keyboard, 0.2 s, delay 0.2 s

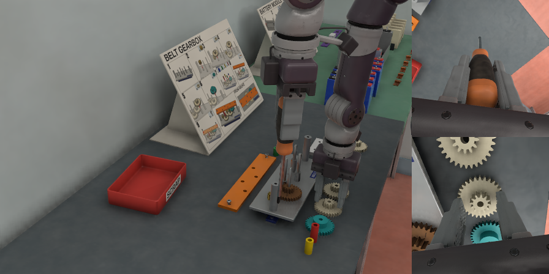R 297 659 945, 0 100 0, 89 0 -45, 42. L 136 360 713, 1 100 0, 10 0 -100, 30. Base. Camera 1541, 1 47 88, 100 -2 0

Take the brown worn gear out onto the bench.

R> a8 r39 w1 L> x9
